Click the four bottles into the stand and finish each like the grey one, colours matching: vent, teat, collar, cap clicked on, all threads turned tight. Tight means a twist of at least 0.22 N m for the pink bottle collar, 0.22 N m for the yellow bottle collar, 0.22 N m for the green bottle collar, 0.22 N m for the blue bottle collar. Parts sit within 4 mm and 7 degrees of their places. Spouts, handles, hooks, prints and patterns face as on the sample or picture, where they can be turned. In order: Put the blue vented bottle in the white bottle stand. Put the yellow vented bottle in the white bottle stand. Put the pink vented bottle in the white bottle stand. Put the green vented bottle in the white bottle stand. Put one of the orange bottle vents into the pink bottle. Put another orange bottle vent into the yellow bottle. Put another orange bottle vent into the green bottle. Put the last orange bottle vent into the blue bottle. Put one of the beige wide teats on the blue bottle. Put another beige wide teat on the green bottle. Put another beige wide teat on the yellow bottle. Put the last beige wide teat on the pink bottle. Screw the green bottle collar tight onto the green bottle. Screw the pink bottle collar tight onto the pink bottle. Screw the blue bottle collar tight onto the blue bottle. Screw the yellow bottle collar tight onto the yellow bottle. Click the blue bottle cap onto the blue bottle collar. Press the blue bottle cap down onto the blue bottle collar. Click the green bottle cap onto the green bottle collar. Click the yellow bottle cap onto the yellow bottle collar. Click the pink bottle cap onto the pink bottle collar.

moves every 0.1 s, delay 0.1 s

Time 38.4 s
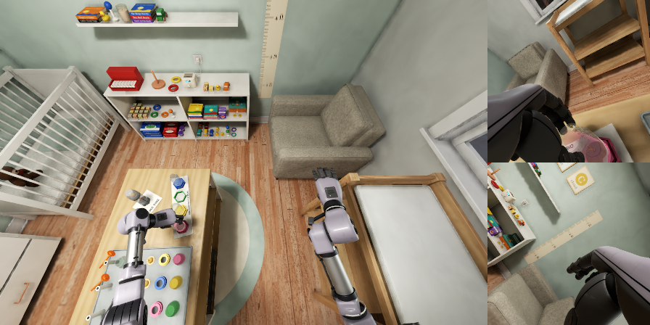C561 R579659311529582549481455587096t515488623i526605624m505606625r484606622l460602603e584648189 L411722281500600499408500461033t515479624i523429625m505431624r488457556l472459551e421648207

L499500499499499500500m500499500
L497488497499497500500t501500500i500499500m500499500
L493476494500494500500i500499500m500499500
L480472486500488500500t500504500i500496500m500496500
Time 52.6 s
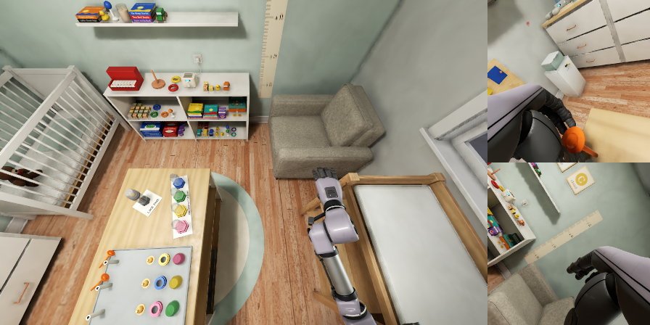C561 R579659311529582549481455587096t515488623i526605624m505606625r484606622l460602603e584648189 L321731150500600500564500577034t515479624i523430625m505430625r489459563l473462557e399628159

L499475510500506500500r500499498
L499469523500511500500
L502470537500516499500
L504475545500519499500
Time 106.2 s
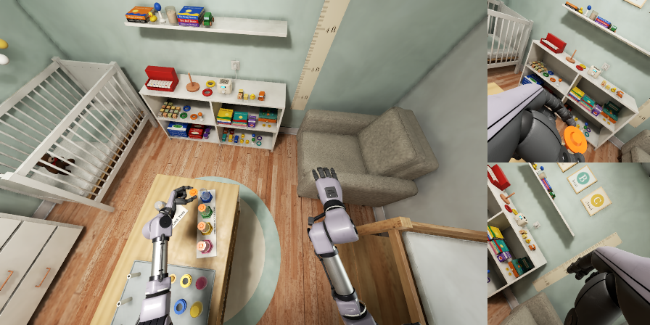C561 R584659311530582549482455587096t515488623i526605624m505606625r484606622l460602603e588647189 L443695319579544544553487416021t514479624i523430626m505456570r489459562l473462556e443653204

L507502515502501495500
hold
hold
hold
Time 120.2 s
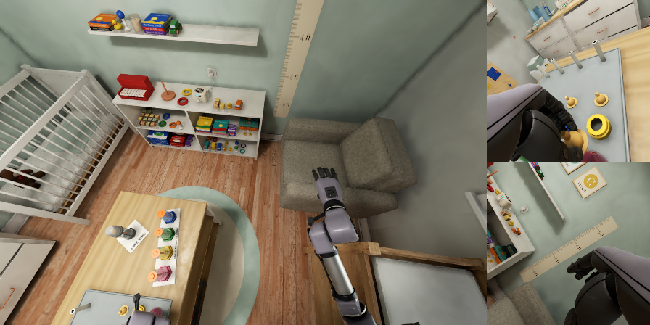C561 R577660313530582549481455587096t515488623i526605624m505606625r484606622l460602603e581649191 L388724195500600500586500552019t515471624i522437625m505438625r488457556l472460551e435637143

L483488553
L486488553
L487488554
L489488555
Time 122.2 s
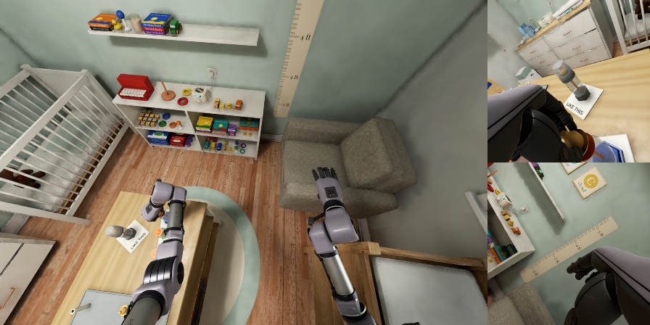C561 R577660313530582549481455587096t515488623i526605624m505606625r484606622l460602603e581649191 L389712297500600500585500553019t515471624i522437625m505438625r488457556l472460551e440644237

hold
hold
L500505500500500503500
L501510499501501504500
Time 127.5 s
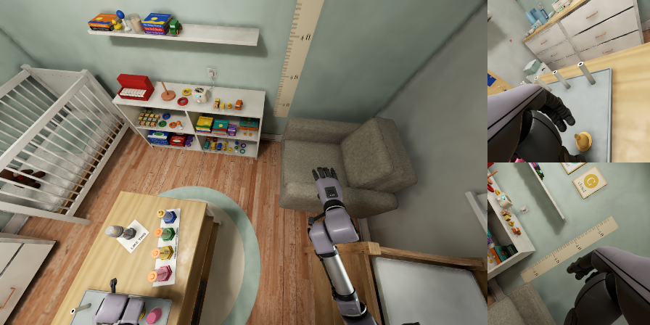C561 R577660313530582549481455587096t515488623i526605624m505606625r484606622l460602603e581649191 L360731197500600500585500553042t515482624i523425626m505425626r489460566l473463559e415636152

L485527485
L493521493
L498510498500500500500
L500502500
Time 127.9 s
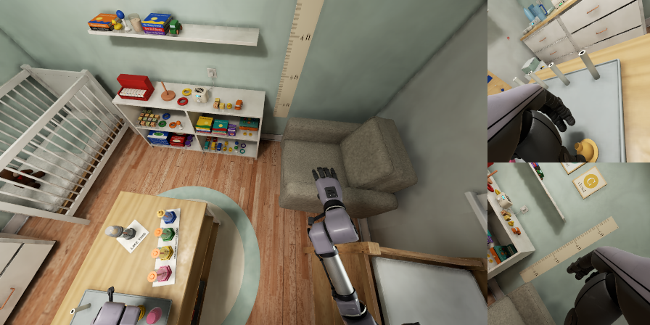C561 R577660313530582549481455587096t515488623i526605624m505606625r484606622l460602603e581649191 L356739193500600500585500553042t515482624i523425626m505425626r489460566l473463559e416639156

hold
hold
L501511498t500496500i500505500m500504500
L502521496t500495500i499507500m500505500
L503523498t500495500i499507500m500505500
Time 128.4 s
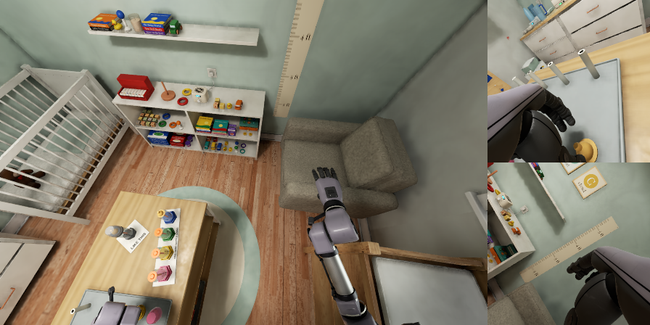C561 R577660313530582549481455587096t515488623i526605624m505606625r484606622l460602603e581649191 L356741192500600500585500553040t515481624i523426626m505426626r489460566l473463559e417640157

L501517500t500496500i499507500m500506500
L500511500t500496500i499507499m500506500
L500505500t500496500i499507499m500506500
Lt500496500i499507500m500506500
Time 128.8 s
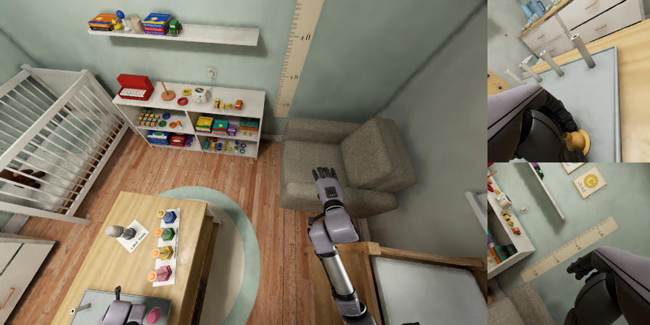C561 R577660313530582549481455587096t515488623i526605624m505606625r484606622l460602603e581649191 L356749192500600500585500553024t515475624i522436625m505434626r489460566l473463559e419644164

Lt500501500i500501500m500506500
Lm500506500
Li500499499m500506499
Lt500493499i500504499m500501499
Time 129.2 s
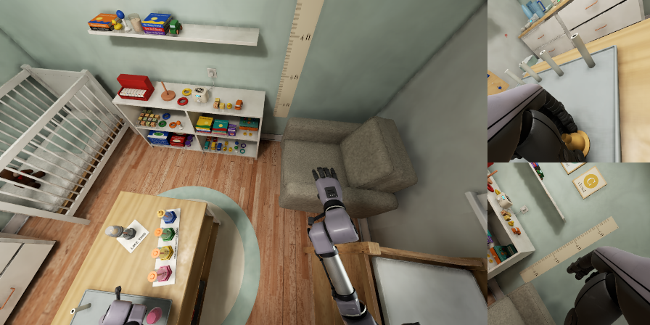C561 R577660313530582549481455587096t515488623i526605624m505606625r484606622l460602603e581649191 L356749192500600500585500553022t515476625i522438625m505441626r489460566l473463559e420644164

Lt500488498i499507499m500501498r500500498l500500498
L500498500t500490498i500505499m500500499r500500497
L502488503m500503498l500500497
L504476509t501491498i500506498m500504498r500500497
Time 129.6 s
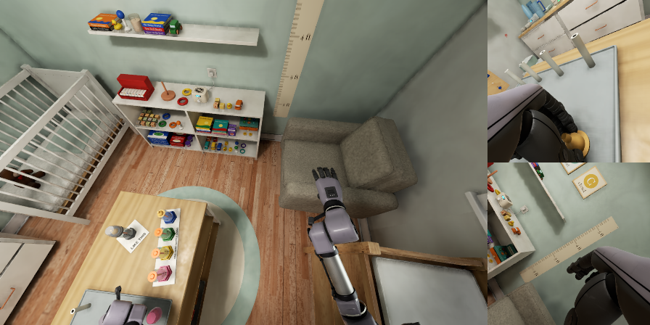C561 R577660313530582549481455587096t515488623i526605624m505606625r484606622l460602603e581649191 L357748192500600500585500553020t514474624i522439626m505439625r489460564l473463558e419643162

L508469520r500500497l500500498
L512468532t502489498m500505499l500500498
L517469540t502488497i499507498m500505498r500500497l500500498
L518472542t502487497i499508498l500500498
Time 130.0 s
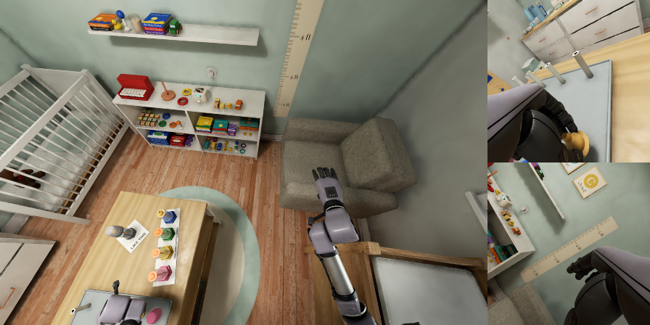C561 R577660313530582549481455587096t515488623i526605624m505606625r484606622l460602603e581649191 L361735202499600500585501553019t515474624i522439625m505440625r489460561l473463555e418641158

L518474543r500499497l500499498
L519476545l500499498
L519478546r500499498l500499498
L519479546
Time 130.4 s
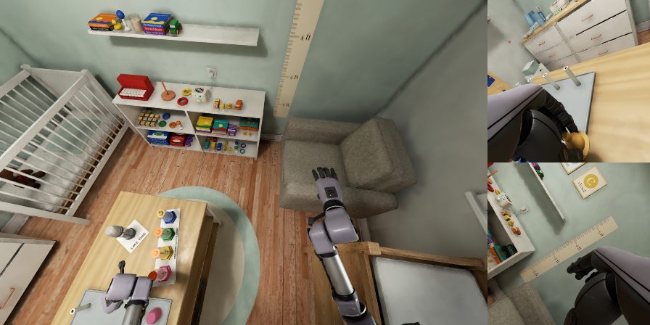C561 R577660313530582549481455587096t515488623i526605624m505606625r484606622l460602603e581649191 L369724220500600500585501553019t515474624i522439626m505440625r488459557l473462553e423646166

L519480545
L519481547t501489498i499507498m500504499r500499499l500499499
L520483547t501491498m500503499
L520484547l500499500
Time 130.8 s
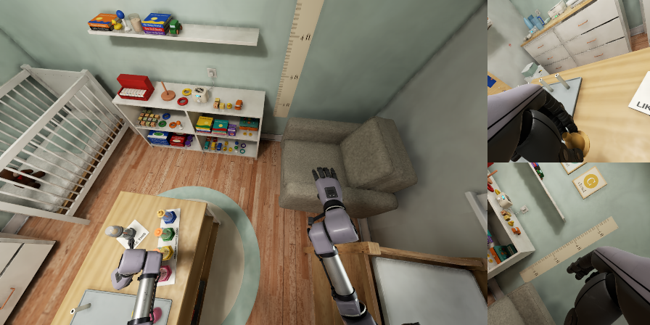C561 R577660313530582549481455587096t515488623i526605624m505606625r484606622l460602603e581649191 L377716240500600500585500553019t515474625i522439626m505440625r488458556l472461551e431653181

L520486546
L520487548
L520491548
L519496547
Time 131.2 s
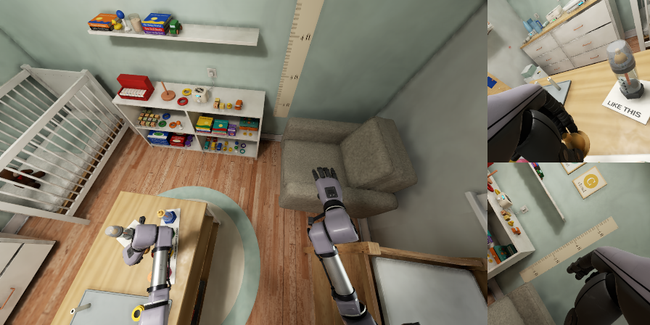C561 R577660313530582549481455587096t515488623i526605624m505606625r484606622l460602603e581649191 L384710257500600500585500553019t515474625i522439626m505440625r488457556l472460551e437655195

L515504536
L510511524
L505510511
hold
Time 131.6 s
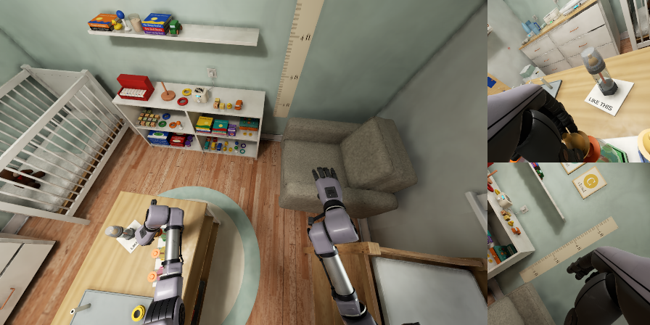C561 R577660313530582549481455587096t515488623i526605624m505606625r484606622l460602603e581649191 L391712274500600499585500553019t515474625i522439626m505440625r488457556l472460551e443654212

hold
hold
L500500500
hold
L500502500
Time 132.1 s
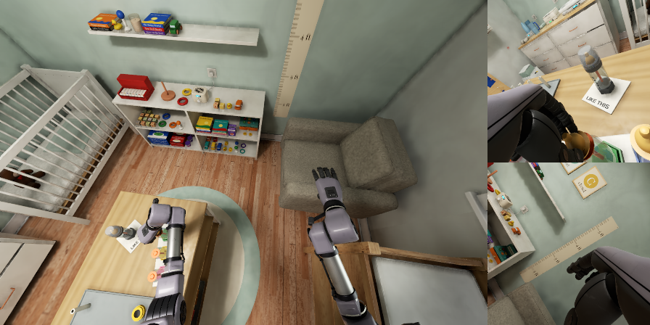C561 R577660313530582549481455587096t515488623i526605624m505606625r484606622l460602603e581649191 L391712274500600500585500553019t515474625i522439626m505440625r488457556l472460551e443654212

L499506499500500502500
L499509499
L500509499501500502500
L499506500
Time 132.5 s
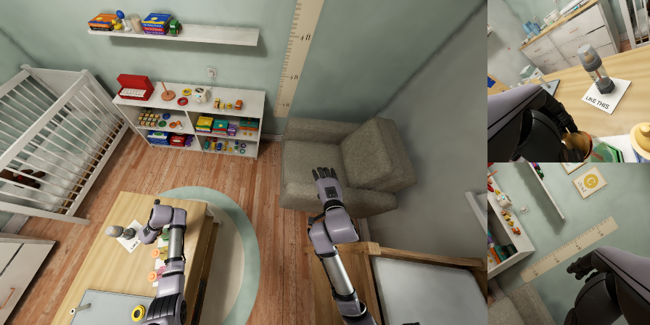C561 R577660313530582549481455587096t515488623i526605624m505606625r484606622l460602603e581649191 L391715274497600500585502553019t515474625i522439626m505440625r488457556l472460551e444654212

hold
hold
L500500500
hold
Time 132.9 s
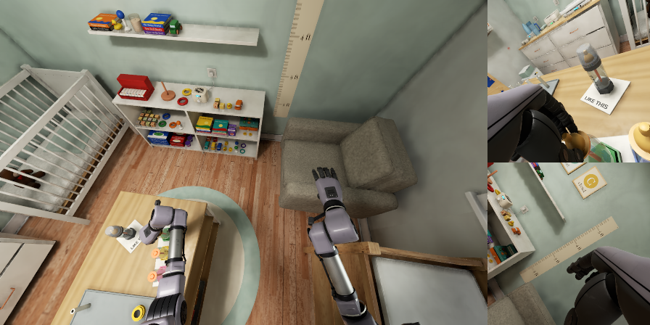C561 R577660313530582549481455587096t515488623i526605624m505606625r484606622l460602603e581649191 L391716274497600501585502553019t515474625i522439626m505440625r488457556l472460551e444654212

Lt501495499i500503499m500501499
Lt500500501i500501500m500501500
L500501500t500501500i500499500m500499500
hold
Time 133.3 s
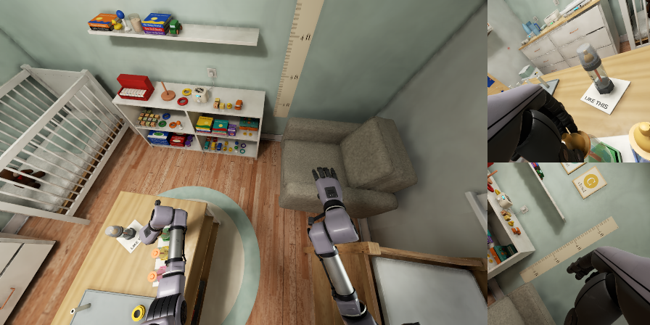C561 R577660313530582549481455587096t515488623i526605624m505606625r484606622l460602603e581649191 L391716274497600501585502553021t515475625i522439626m505440626r488457556l472460551e444654212

Lt500501499i500499500m500498500
Li500498500m500498500
Lt500505500i501494500m500495500
Lt500506500i501489500m500490500r500502505l500501504
Lt500508500i501488500m500488500r500501505
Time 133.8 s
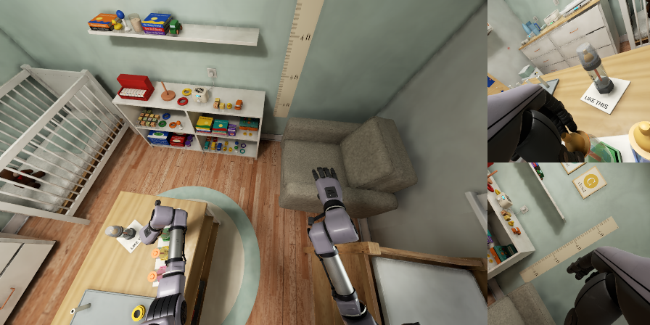C561 R577660313530582549481455587096t515488623i526605624m505606625r484606622l460602603e581649191 L391716274497600501585502553032t515480625i522432626m505434626r488458557l472461552e444654212

Lt500504500r500500506l500501505
Lt500501500i500497499r500501506l500501504
Lt501498500l500501504
Lr500501503
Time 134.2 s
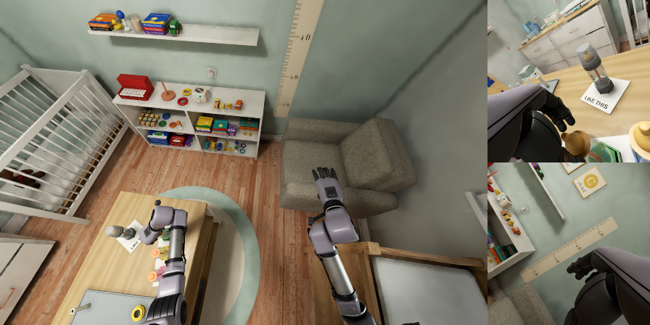C561 R577660313530582549481455587096t515488623i526605624m505606625r484606622l460602603e581649191 L391716274497600501585502553043t515483624i523425625m505425626r489460565l473462558e444654212

hold
L500493498
L501482494
L502478481
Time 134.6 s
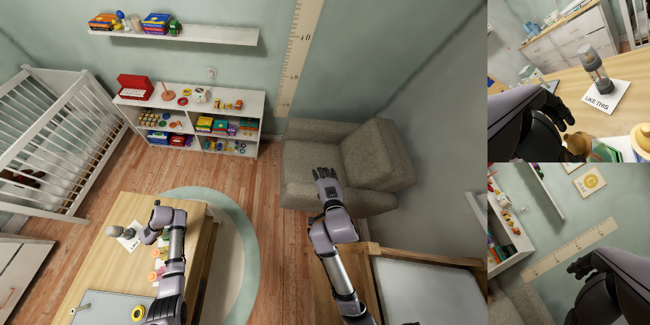C561 R577660313530582549481455587096t515488623i526605624m505606625r484606622l460602603e581649191 L391713273497600501585502553042t515482624i523425625m505425626r489460566l473462559e444654210

L503485463
L502493450
L500499445499500499500
L497503447
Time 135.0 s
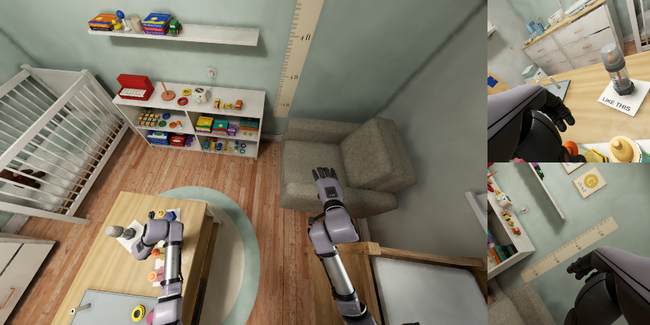C561 R577660313530582549481455587096t515488623i526605624m505606625r484606622l460602603e581649191 L392709254497600501585502553042t515482624i523425625m505425626r489460566l473462559e444656191

L494506446
L492508446
L490509447
L487510448
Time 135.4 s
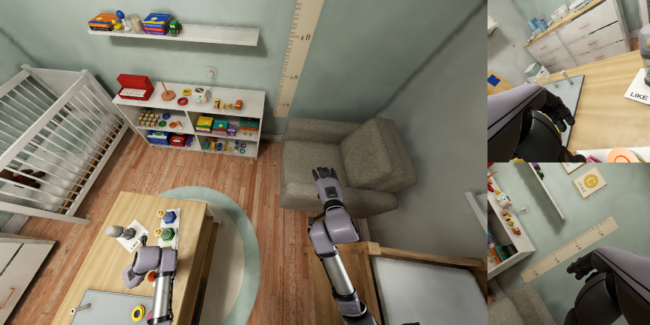C561 R577660313530582549481455587096t515488623i526605624m505606625r484606622l460602603e581649191 L388712231498600500585502553042t515482624i523425625m505425626r489460566l473462559e439651169

L485511448
L484512449500500499500
L483512451
L480513452
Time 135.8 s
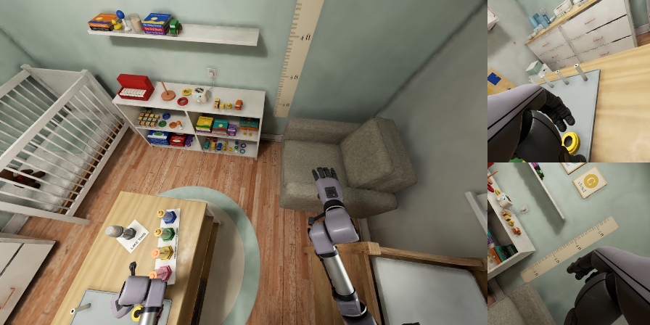C561 R577660313529582549481455587096t515488623i526605624m505606625r484606622l460602603e581649191 L382717210498600500585501553042t515482624i523425625m505425626r489460566l473462559e429641150

L478514452
L477515455
L476516456499500499500
L473517456
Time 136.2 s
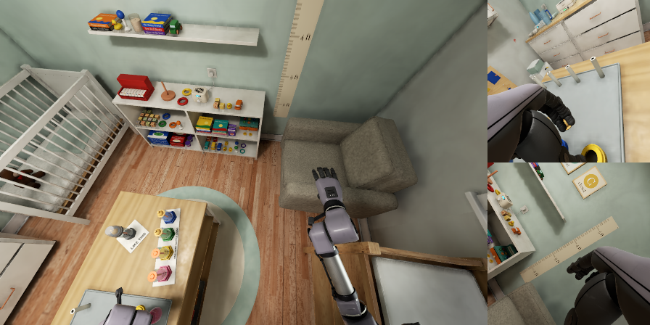C561 R577660313530582549481455587096t515488623i526605624m505606625r484606622l460602603e581649191 L372723190499600500585501553042t515482624i523425625m505425626r489460566l473462559e419629140

L472518458
L472520461
L470523462
L473524469
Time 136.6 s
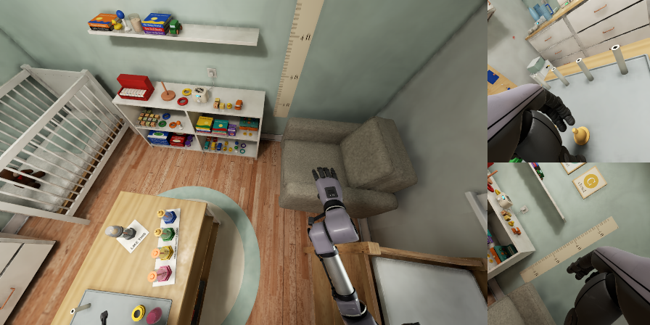C561 R577660313530582549481455587096t515488623i526605624m505606625r484606622l460602603e581649191 L361731175500600500585500553042t515482624i523425625m505425626r489460566l473462559e414625139

L480523479
L489518489
L496508496
hold
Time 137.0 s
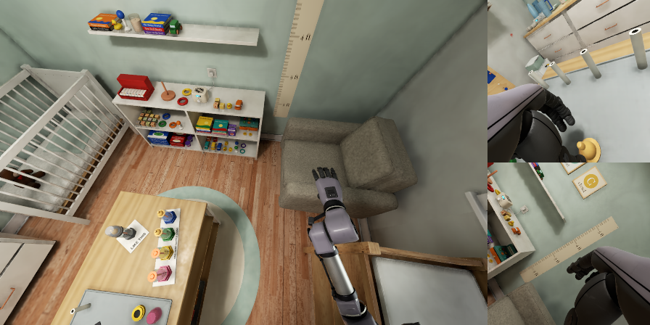C561 R577660313530582549481455587096t515488623i526605624m505606625r484606622l460602603e581649191 L353739167500600500585500553042t515482624i523425625m505425626r489460566l473462559e414629144

hold
L501511501500499500500t500496500i500503500m500504500
L502522501t500495500i500504500m500506500
L502523502i500504500
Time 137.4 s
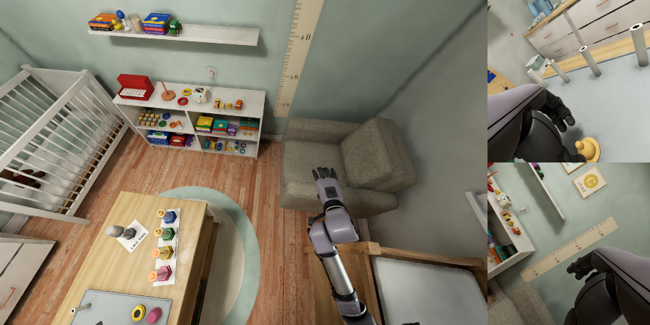C561 R577660313530582549482455587096t515488623i526605624m505606625r484606622l460602603e581649191 L354742167500600500585500553038t515480624i523426625m505427626r489460566l473462559e415631145

L501517501500500499500t500496500i500504500m500506500
L499510500t500496500i500504500m500506500
L500506500500500500500t500496500i500504500m500506500
Lt500496500i500504500m500506500
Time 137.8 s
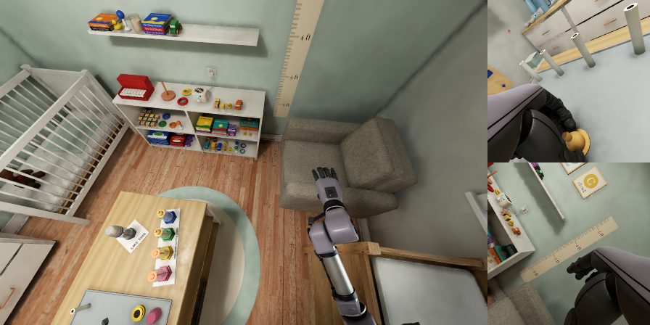C561 R577660313530582549481455587096t515488623i526605624m505606625r484606622l460602603e581649191 L354749167501600500585499553027t515475625i522431625m505434626r489460566l473462559e417637152

Lt500495500i500504500m500506500
Lt500495500i500504501m500506500
Lt499500500i500504500m500500499
hold
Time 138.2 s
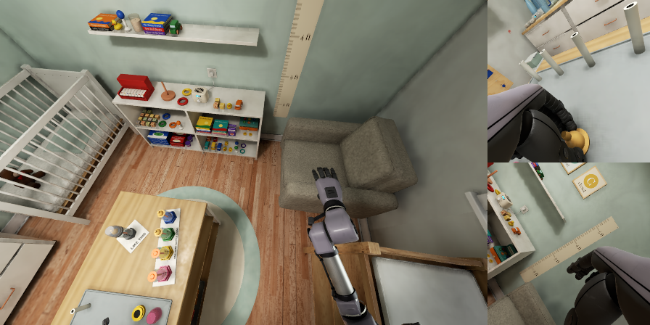C561 R577660313530582549481455587096t515488623i526605624m505606625r484606622l460602603e581649191 L354749167500600500584500553020t516473625i522435626m505439627r489460566l473462559e418638152

Lt500493498i500502499m500505498
Lt501487497i500502499m500507498r500500497l500500498
Lt501489498
Lt501489498i500504499r500500497l500500497
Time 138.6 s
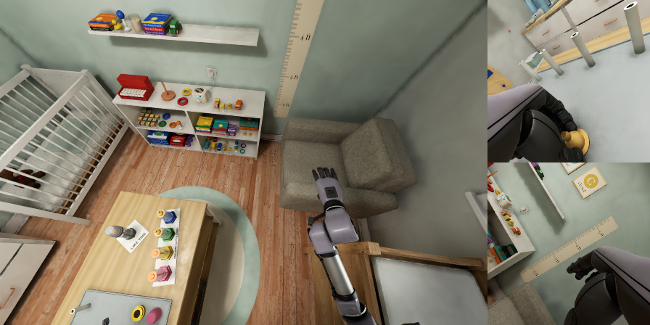C561 R577660313530582549481455587096t515488623i526605624m505606625r484606622l460602603e581649191 L354749167500600500584500554019t515472625i522436625m505439626r489460563l473462558e418638152

Lr500500497
Ll500500498
Lr500500497l500500498
hold
L500498500m500506498r500499497l500500498
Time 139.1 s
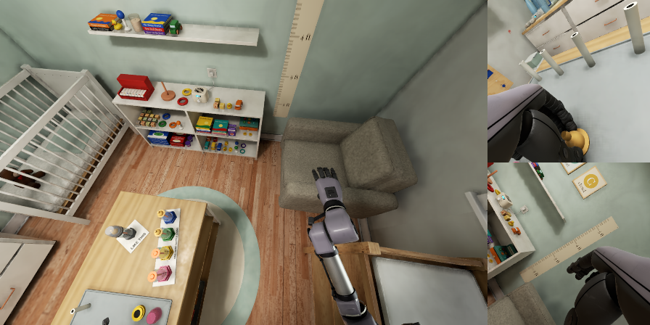C561 R577660313530582549481455587096t515488623i526605624m505606625r484606622l460602603e581649191 L354749167500600500584500554019t515472625i522436625m505439626r489460560l473462555e418638152

L502487504
L504475509l500499498
L510469521t502490497m500507497r500499499
L515467533t502488497i500505499r500499499l500499498
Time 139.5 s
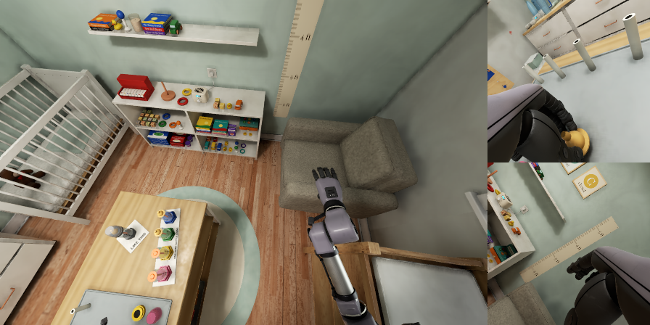C561 R577660313530582549481455587096t515488623i526605624m505606625r484606622l460602603e581649191 L355742169500600500584500554019t515472625i522436625m505439626r488459557l473462553e416632145

L519469542t501487497m500508497r500499499
L520472543i500506498r500499499l500499499
L521475545
L521477545t501487496l500499499
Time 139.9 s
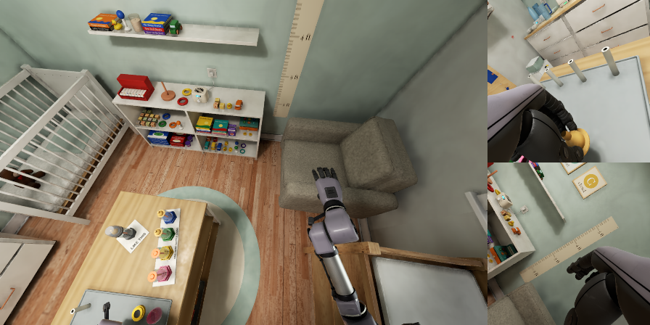C561 R577660313530582549481455587096t515488623i526605624m505606625r484606622l460602603e581649191 L364729187500600500584500554018t516472625i522436625m505440626r488457556l472461551e416631144

L521478547
L521479547
L521481547
L522482547
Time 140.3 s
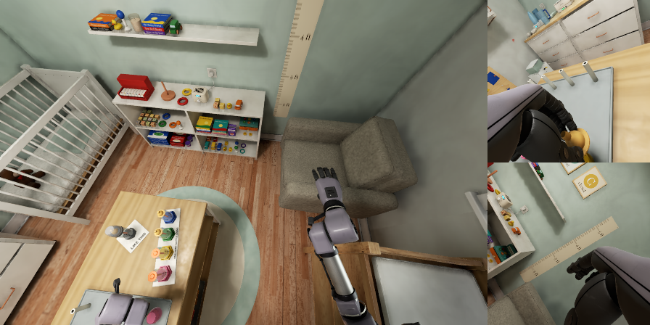C561 R577660313530582549481455587096t515488623i526605624m505606625r484606622l460602603e581649191 L373720206500600500584500554018t516472625i522436625m505440626r488457556l472460550e421639151

L522483547
L522484547500501500500
L522486549t500489497i500504499m500507497
L523488549t500491498m500506497
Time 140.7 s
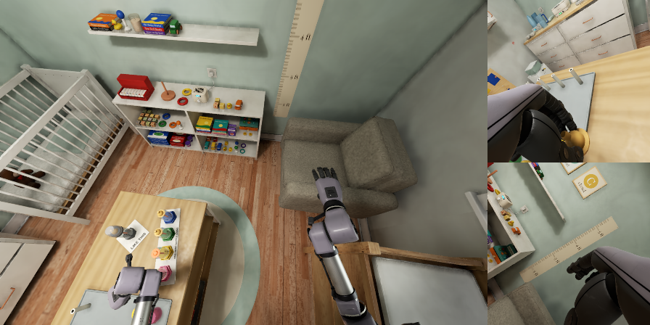C561 R577660313530582549481455587096t515488623i526605624m505606625r484606622l460602603e581649191 L382712226500600500585500553018t516472624i522436625m505440626r488457556l472460550e432649166

L523491549l500500501
L522496546
L517505537t500490498
L512511526
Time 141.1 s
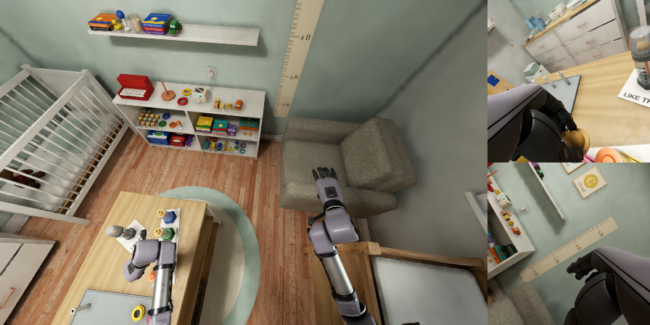C561 R577660313530582549481455587096t515488623i526605624m505606625r484606622l460602603e581649191 L392709246500600500585500553019t516472625i522436625m505440625r488457556l472460551e443655186

L506509512
hold
hold
hold
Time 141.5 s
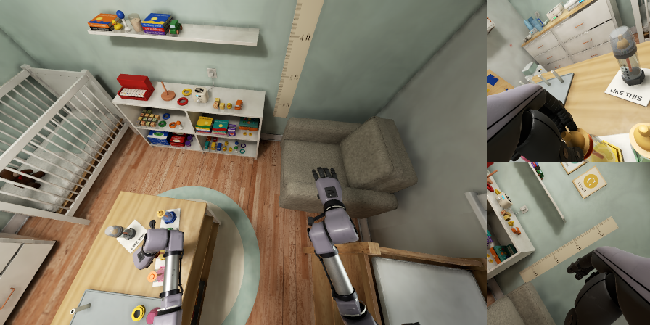C561 R577660313530582549481455587096t515488623i526605624m505606625r484606622l460602603e581649191 L394712251500600500585500553019t515472625i522437625m505440625r488457556l472460551e445655189

hold
hold
L499501499
hold
L499500499
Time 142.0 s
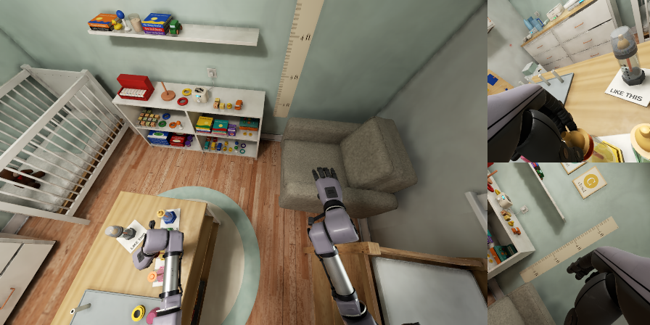C561 R577660313530582549481455587096t515488623i526605624m505606625r484606622l460602603e581649191 L394713251500600500585500553019t515472625i522437625m505440625r488457556l472460551e445655189

hold
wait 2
L501505500
L501509500
L501509499
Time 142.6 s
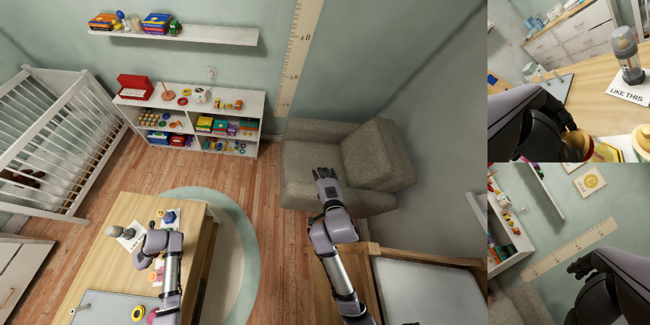C561 R577660313530582549481455587096t515488623i526605624m505606625r484606622l460602603e581649191 L394713251500600500585500553019t515472625i522437625m505440625r488457556l472460551e445655189

L500508500499500501500
hold
L501501501500500500500
hold
